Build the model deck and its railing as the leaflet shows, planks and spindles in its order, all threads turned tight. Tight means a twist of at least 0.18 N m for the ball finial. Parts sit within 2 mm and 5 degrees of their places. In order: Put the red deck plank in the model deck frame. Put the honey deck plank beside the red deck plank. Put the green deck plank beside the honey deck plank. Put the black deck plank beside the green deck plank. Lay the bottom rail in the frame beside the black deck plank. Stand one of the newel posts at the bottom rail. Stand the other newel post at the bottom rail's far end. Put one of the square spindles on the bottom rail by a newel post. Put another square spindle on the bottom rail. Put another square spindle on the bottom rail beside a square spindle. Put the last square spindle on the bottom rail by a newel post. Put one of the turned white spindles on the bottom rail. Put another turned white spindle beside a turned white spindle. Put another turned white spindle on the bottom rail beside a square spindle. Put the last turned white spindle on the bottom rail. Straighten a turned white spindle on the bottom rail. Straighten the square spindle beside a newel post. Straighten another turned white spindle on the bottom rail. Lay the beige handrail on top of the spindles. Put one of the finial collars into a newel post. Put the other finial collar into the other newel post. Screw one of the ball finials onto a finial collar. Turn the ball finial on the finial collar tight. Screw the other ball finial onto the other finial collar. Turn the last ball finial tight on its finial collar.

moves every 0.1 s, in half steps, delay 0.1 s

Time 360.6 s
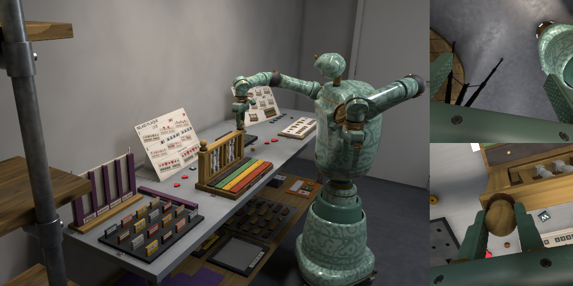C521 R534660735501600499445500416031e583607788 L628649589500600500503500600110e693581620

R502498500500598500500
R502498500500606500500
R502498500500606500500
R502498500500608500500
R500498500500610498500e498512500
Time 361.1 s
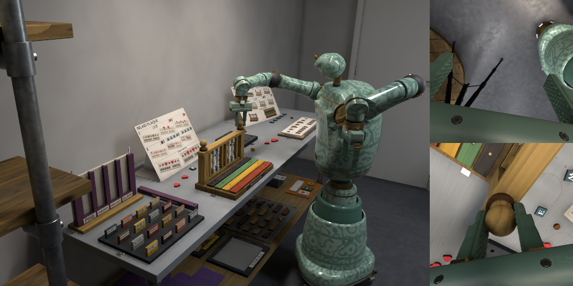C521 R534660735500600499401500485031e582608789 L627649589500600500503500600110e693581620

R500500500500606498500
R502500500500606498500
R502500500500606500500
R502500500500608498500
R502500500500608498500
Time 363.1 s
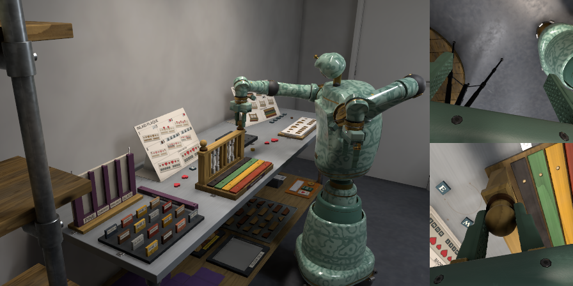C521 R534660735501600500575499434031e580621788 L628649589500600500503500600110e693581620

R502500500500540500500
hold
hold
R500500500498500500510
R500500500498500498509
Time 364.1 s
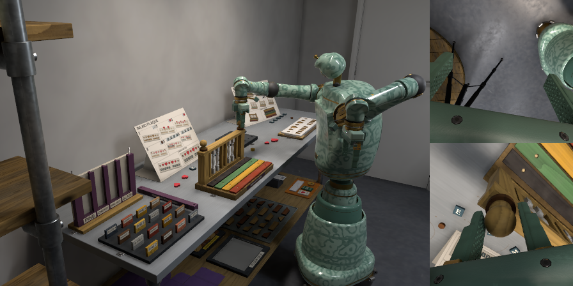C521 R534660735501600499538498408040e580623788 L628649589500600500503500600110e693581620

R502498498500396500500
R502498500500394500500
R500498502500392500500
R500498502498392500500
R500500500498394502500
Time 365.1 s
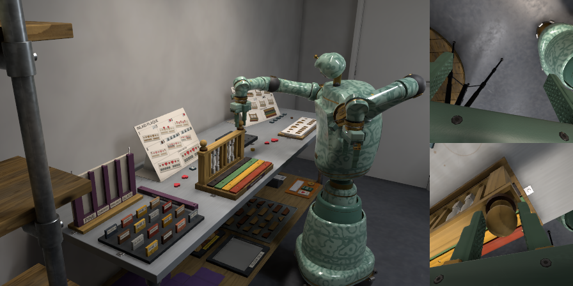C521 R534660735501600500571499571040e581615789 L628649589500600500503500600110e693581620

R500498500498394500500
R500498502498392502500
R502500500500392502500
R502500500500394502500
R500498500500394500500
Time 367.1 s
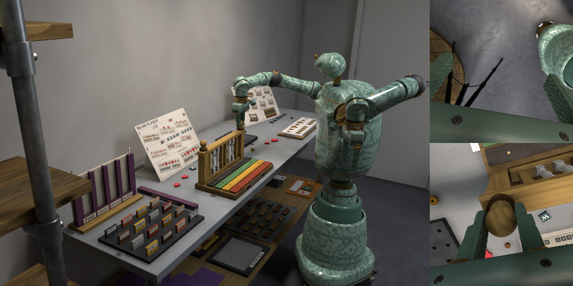C521 R534660734501600499444500417032e583607788 L628649589500600500503500600110e693581620

R500500502500604500500
R500500500500608500500
R502500500502608500500
R502500500502606500500e498510502
R502500500500608500500
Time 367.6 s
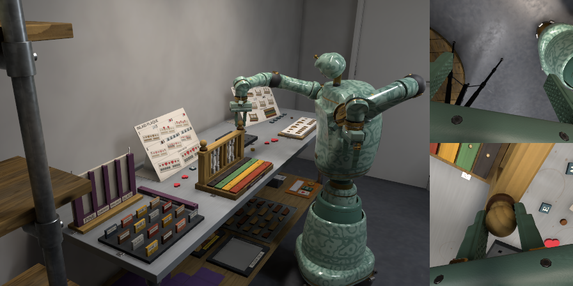C521 R534660735500600499400500495032e582608789 L628649589500600500503500600110e693581620

R500500500500608498500
R500500500500608498500
R502500500500606500500
R502500500500608500500
R502500500500608498500
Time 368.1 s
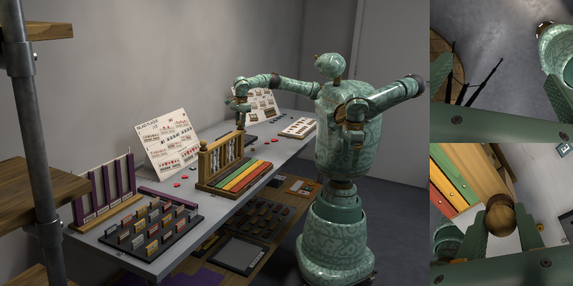C521 R534660735500600500444500583032e582610789 L628649589500600500503500600110e693581620

R502500500500608498500e496514498
R502500500500606500500
R502500500500606500500
R500500500500606500500
R500500500500606500500
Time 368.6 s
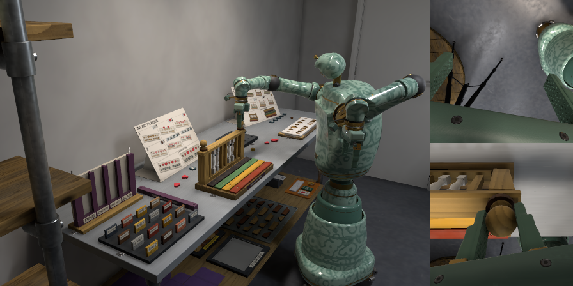C521 R534660735501600500541500591032e581613789 L628649589500600500503500600110e693581620

R502500500500608500500
R502500500500608500500e496520500
R500500500500608498500
R500500500500608498500
R502500498500600500500
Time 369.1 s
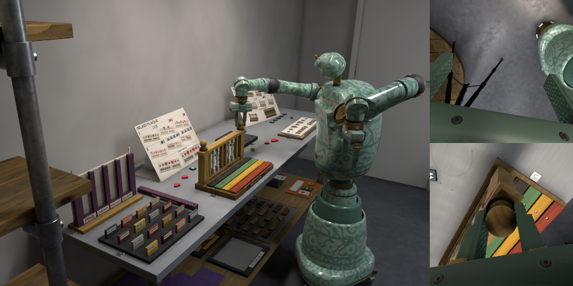C521 R534660735501600499599499512032e581617789 L628649589500600500503500600110e693581619

R502500500500564500500
hold
hold
hold
R500500500500546500500
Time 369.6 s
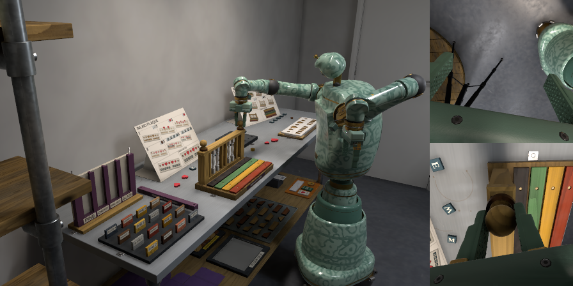C521 R534660735501600499594499466031e580619789 L628649589500600500503500600110e693581619

R500500500500584500500
R502500500500562500500
R502500500500524500500
hold
hold
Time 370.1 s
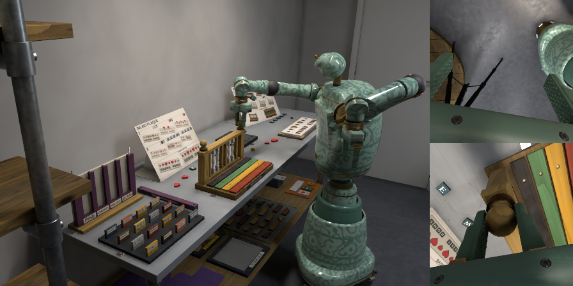C521 R534660735501600499574499433032e580620789 L627649589500600500503500600110e693581619

R500500500500504498511
hold
R502500500500502500500
hold
hold
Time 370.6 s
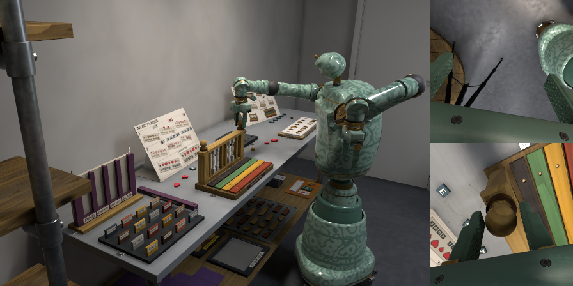C521 R534660735501600499573498431043e580620788 L627649589500600500503500600110e693581619

R500498500
hold
hold
hold
R500480500
R502456500
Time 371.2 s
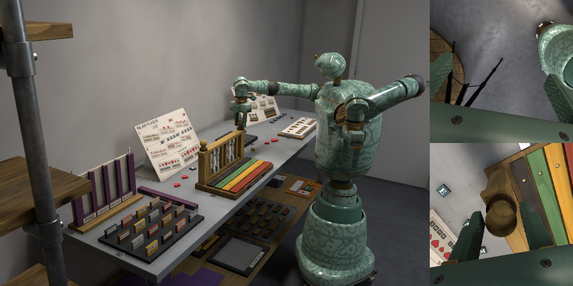C521 R534660735501600499573498431043e580620788 L628649589500600500503500600110e693581619

R504432498
R513418493
R536430477
R562454459
R575472452
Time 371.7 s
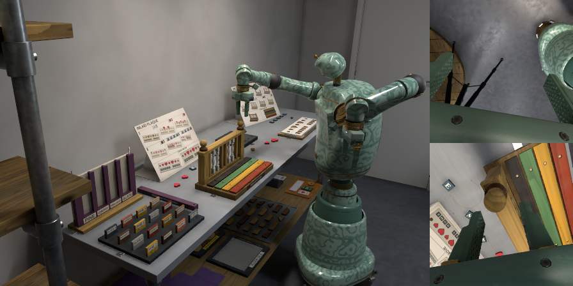C521 R538644732501600499573498431043e582609786 L628649589500600500503500600110e693581619

R575482452
R558486463
R540486475
R521492488
R506498497
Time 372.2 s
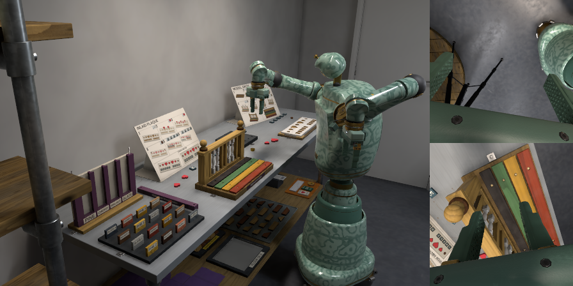C521 R555638722501600499573499431043e583607784 L628649589500600500503500600110e693581619

hold
hold
hold
hold
hold
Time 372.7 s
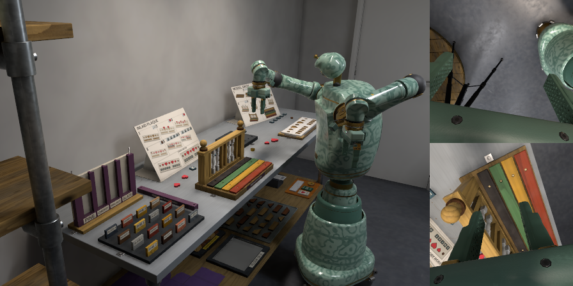C521 R556638721501600499573499431043e583607784 L628649589500600500503500600110e693581619

hold
hold
hold
hold
hold
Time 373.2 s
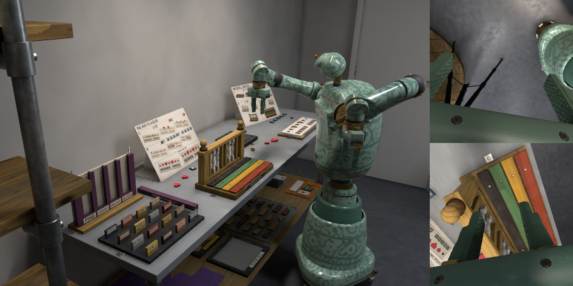C521 R556638721501600499573499431043e583607784 L628649589500600500503500600110e693581619

done
